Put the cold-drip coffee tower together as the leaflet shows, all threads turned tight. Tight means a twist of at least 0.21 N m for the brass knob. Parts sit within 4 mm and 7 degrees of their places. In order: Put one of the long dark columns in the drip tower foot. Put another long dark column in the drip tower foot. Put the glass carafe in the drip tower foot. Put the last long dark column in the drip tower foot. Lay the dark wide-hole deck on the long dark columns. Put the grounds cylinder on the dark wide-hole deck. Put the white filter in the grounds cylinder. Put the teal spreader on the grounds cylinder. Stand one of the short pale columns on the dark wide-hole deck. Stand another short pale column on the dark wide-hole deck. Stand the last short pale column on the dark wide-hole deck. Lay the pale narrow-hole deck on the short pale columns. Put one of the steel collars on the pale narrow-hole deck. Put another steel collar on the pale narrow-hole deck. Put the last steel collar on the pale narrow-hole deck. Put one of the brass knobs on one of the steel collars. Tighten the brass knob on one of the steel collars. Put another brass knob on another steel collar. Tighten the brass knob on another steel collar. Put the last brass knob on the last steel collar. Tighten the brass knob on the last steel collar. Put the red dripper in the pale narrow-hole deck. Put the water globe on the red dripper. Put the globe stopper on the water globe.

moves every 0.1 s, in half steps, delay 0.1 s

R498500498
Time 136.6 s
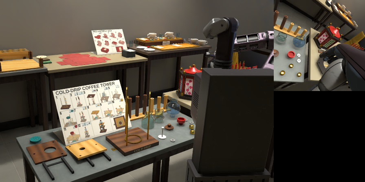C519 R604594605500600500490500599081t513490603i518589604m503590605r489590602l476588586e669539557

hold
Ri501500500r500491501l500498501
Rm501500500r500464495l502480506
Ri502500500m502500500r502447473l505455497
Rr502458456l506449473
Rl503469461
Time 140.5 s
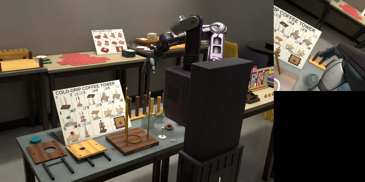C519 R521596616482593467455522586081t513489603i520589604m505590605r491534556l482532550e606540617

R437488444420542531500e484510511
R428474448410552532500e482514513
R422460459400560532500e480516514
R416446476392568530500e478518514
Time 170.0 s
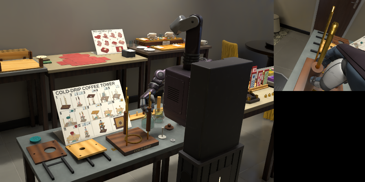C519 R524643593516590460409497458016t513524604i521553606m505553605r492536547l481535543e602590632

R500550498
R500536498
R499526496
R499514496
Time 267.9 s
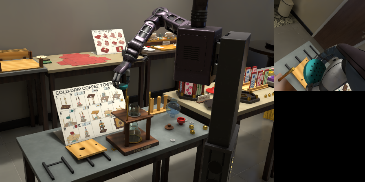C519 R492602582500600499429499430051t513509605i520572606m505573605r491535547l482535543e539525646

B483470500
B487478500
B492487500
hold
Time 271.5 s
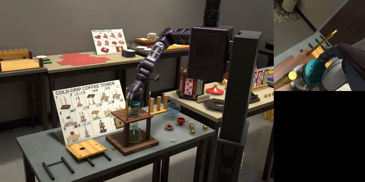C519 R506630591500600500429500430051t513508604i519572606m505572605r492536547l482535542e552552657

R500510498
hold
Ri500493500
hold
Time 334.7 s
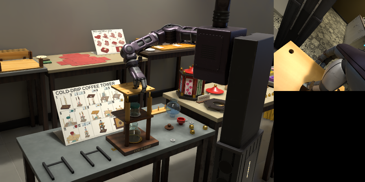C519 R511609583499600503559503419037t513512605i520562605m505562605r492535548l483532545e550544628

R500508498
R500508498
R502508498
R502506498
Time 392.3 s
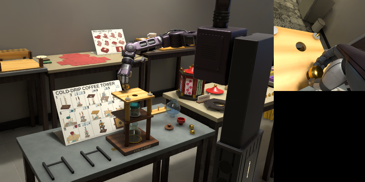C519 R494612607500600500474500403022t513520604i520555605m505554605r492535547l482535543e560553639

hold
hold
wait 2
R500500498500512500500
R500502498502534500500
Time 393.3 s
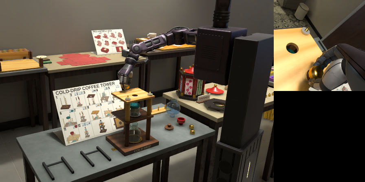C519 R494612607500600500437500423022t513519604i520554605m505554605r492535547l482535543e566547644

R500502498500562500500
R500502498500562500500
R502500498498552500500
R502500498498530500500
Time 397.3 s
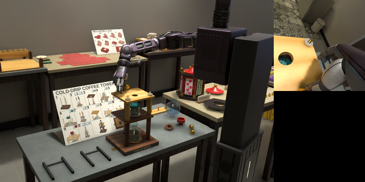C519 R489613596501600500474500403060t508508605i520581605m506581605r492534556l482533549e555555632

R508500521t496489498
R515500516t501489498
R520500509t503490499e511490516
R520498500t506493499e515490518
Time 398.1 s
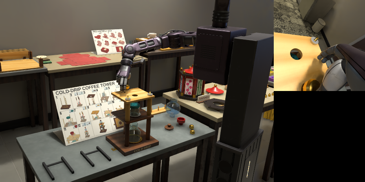C519 R493613599500600500474500403078t507490602i520581605m506581605r492534556l482533549e559553637

R499500472t508509502
R489500474t502509502
R482500481t498508501
R478500490t496507501
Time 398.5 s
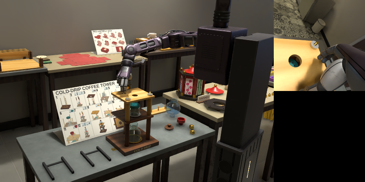C519 R493613594501600500474500403072t523496604i520581605m506581605r492534556l482533549e557554636

R477500498t495505501
R479500506t493502501
R482500513t491498501
R487502519t489495500
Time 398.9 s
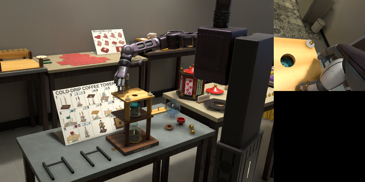C519 R490612594501600500474500403061t524507605i520581605m506581605r492534556l482533549e555554633

R494502523t487490499
R503504526t485487498
R511504525t486482497
R518504521t490478496
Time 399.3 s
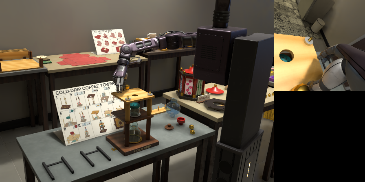C519 R489612597500600500474500403058t505510605i520581605m506581605r492534556l482533549e556555634

R524502512t499478496
R526500499t503484497
R520498488t507493499e510492512
R511500482t508498500e501490504
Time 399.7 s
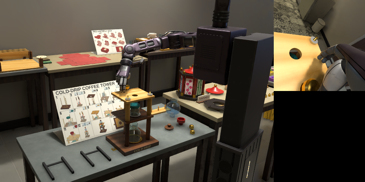C519 R493613599500600500474500403080t503488601i520581605m506581605r492534556l482533549e558554637

R502500479t509504502
R498500478t507507503
R493498475t506511503
R486500476t502513503
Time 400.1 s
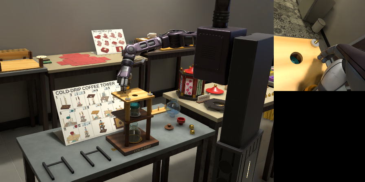C519 R494613596501600500474500403081t517486602i520581605m506581605r492534556l482533549e558553637

R478500482t498514502
R474500492t494512502
R476500502t491509501
R480502514t489504501
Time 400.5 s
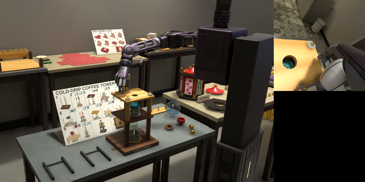C519 R491612594501600500474500404067t525501604i520581605m506581605r492534556l482533549e556553634

R487502521t488499500
R494504523t486494500
R502504524t485489499
R511504525t488485498
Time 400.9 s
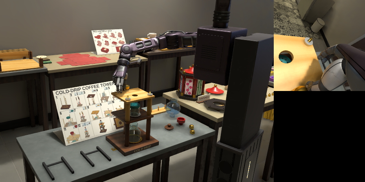C519 R489612596501600500474500403056t513512605i520581605m506581605r492534556l482533549e555554633

R518504519t494482498
R522502510t500483498
R522500498t504488499
R520498488t508494500
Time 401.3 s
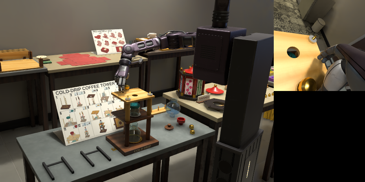C519 R492613600500600500474500403074t500494602i520581605m506581605r492534556l482533549e557554636

R513498481t510499501
R508500478t513502502
R501500473t514506503
R495498470t511509503
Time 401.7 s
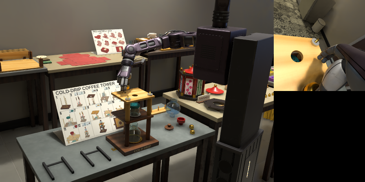C519 R494613598501600500474500403081t510487602i520581605m506581605r492534556l482533549e559554637

R486498476t505511502
R479500484t499512502
R477500494t497510502
R478500502t494507501
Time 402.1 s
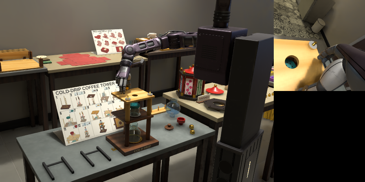C519 R492613594501600500474500404071t524497604i520581605m506581605r492534556l482533549e557554635

R483502505t492504501
Rt489501501e490496492
R494502503t487497500
Rt487494499
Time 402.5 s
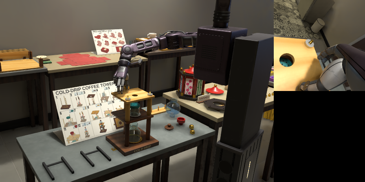C519 R490613594501600500474500403062t522506605i520581605m506581605r492534556l482533549e555554633

Rt485492498
Rt486490498
R499502506t489489498
R496500509t494488498
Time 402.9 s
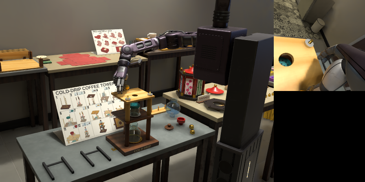C519 R490613594501600500474500403064t506504604i520581605m506581605r492534556l482533549e555554633

R496500511t499488498
R496500513t502489498
R500500512t505492499
R504500511t507495500
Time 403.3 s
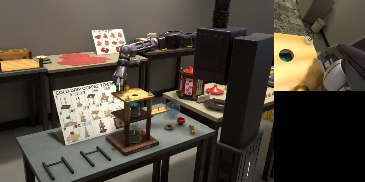C519 R489613597501600500474500403073t503495603i520581605m506581605r492534556l482533549e555554632

R506498509t508498501
R507498507t509501501
R509498504t510503501
R513500502t510504501
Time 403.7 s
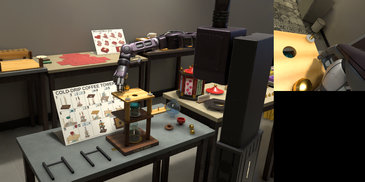C519 R489613599501600500474500403077t507492603i520581605m506581605r492534556l482533549e556554634

R514500501t510504502
R516500497t510505502
R515498493t510506502
R514498489t509508502
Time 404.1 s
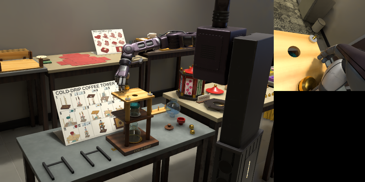C519 R492613600500600500475500403077t512491603i520581605m506581605r492534556l482533549e557554636

R512498486t507510502
R507500484t503511502
R503500485t499510501
R501500484
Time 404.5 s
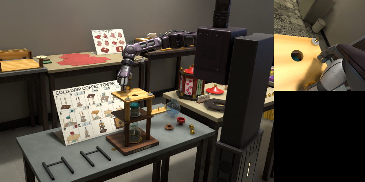C519 R494613598501600500474500403072t521496604i520581605m506581605r492534556l482533549e559554637

R499498484t496508501
R497498482t494507501
R495498483t493506501
R491500485t491504500
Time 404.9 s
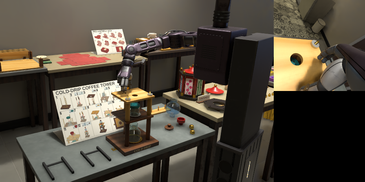C519 R494613596501600500474500403067t520501605i520581605m506581605r492534556l482533549e559554637

R490500488t490502500
R486498490t489501500
R484498493t487501499
R481500495t486499499
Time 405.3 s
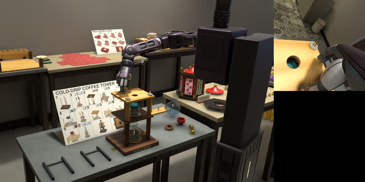C519 R493613594501600500474500404064t519504605i520581605m506581605r492534556l482533549e557554635

R482500499t485496498
R485500505t487493498
R489500508t492491498
R492500510t497490498
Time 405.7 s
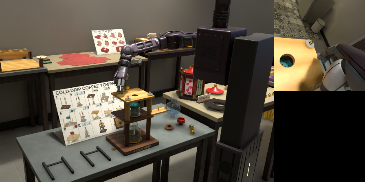C519 R490613594501600500474500403063t505505604i520581605m506581605r492534556l482533549e556554634

R494500509t501490499
R498500511t504491499
R500500510t506494500
R502498512t508496500
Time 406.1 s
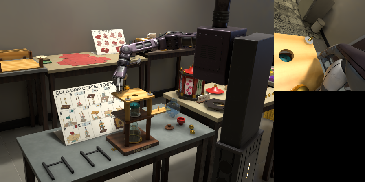C519 R489613597501600500474500403072t504496603i520581605m506581605r492534556l482533549e555555633

R506498509t509497501
R510498508t510498501
R511500506t510500501
R513500504t511501501e506492509
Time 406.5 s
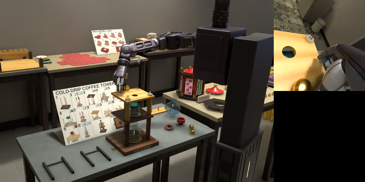C519 R489613599500600500474500403074t506494603i520581605m506581605r492534556l482533549e556555633

R514500501t512502501
R516498497t512504501
R517498493t511505501
R514498489t509507502
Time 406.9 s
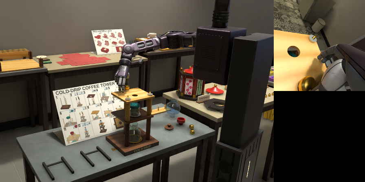C519 R492613600500600500474500403076t514492603i520581605m506581605r492534556l482533549e558554636

R512498486t507508502
R509498484t502509502
R505498485t500509501
R503500485t498508501
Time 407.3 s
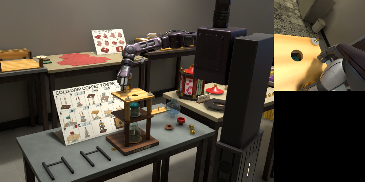C519 R494613598501600500474500403071t522497605i520581605m506581605r492534556l482533549e559553637

R501500484t496506501
R499500482t495504501
R495498485t493503500
R492498487t492501500
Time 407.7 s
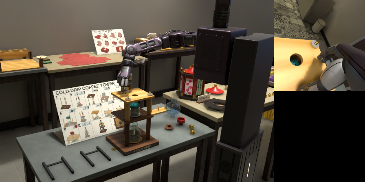C519 R494613596501600500474500403067t521501605i520581605m506581605r492534556l482533549e559553637

R490498488t490501499
R488500490t489499499
R485500495t487498499
R484500499t487497499
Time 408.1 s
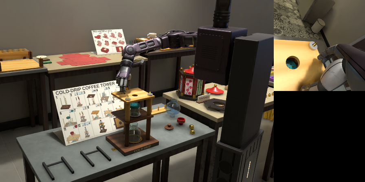C519 R493613594501600500474500404065t519503605i520581605m506581605r492534556l482533549e557554635

R484500501t486495499
R485502505t486493498
R486502511t487491498
R490502512t491489497
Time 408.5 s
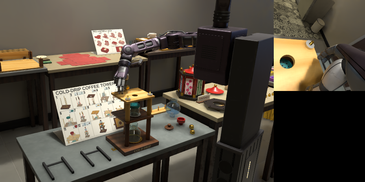C519 R490613594501600500474500403064t507504605i520581605m506581605r492534556l482533549e555554633

R494500513t497489498
R498500513t501491498
R500498510t504494499
R501498508t507496500
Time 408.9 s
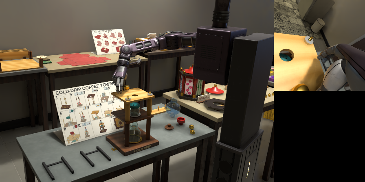C519 R489613597501600500474500403074t503494602i520581605m506581605r492534556l482533549e555555633

R503498508t508499501
R507500507t508501502
R509500506t509503502
R513500506t510503501
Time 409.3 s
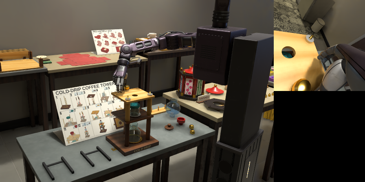C519 R489613599500600500474500403075t506493603i520581605m506581605r492534556l482533549e555555633

R515500503t510504501
R516500499t511504501
R517498493t511505501
R517498491t512505502
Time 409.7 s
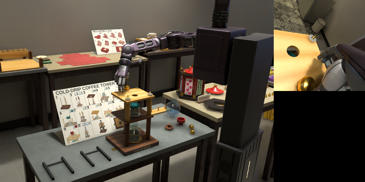C519 R491613600500600500475500403074t508494603i520581605m506581605r492534556l482533549e558555636

R516500487t513506502e508492509
R501498496t514508502e500502498
R494498499t509511502
Rt502510501
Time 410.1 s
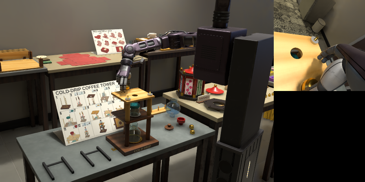C519 R493613600500600500474500403073t521495604i520581605m506581605r492534556l482533549e558554637

Rt500509501
Rt497509501
Rt495508501
R501498492t493508501
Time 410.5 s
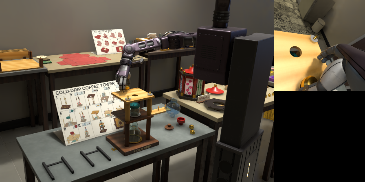C519 R492613601501600500474500403072t522496604i520581605m506581605r492534556l482533549e558555636

R502498487t494508501
R503498485t493509501
R505498483t492510501
R507496481t491511501
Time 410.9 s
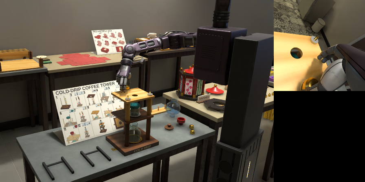C519 R493613600501600500474500403073t518495604i520581605m506581605r492534556l482533549e559555637

R504496479
R502498477t494513502
R500498476t495515502
R497496474t496517502
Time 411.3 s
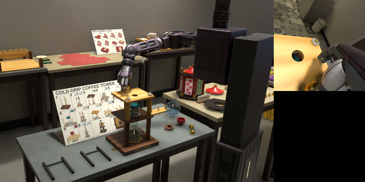C519 R494613599501600500474500404077t512491603i520581605m506581605r492534556l482533549e559554638

R495496474t497521503
R491498473t498523503
R489498472t498525503
R499500494500500500500t497528503
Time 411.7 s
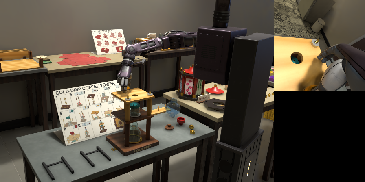C519 R494613597501600500473500404081t515487602i520581605m506581605r492534556l482533549e558554637

Rt495530502
Rt493528501
Rt492525500
hold
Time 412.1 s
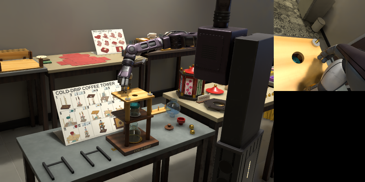C519 R495613598501600501473501404071t516497604i520581605m506581605r492534556l482533549e559554638

Rt491523500
Rt492516501i500496500m500496500
R501496492t494501500i500487500m500488500
R510496500t495491499m500488500
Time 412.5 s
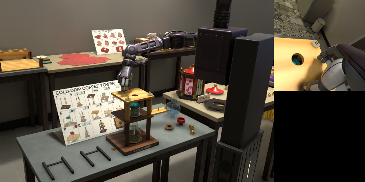C519 R495613596501600500473501404054t517509606i520575605m505576605r492534556l482533549e560555638

R518496509t496500499i499501500m500501500
R521498515t498508499i499501501m500501500r500500498l500500499
R510498521t499514498i499499500m500500499l500500498
R495498527i500496500r500500497
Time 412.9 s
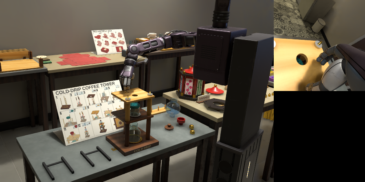C519 R498612600501600500473500404045t513514605i519572606m505573605r492534554l482533549e563554641

R481500530t499496500i500500499m500498500r500500501l500500502
R472500525i501498500m500496501l500500501
R477502516t496491501l500500502
R489504506t497495500i500498500
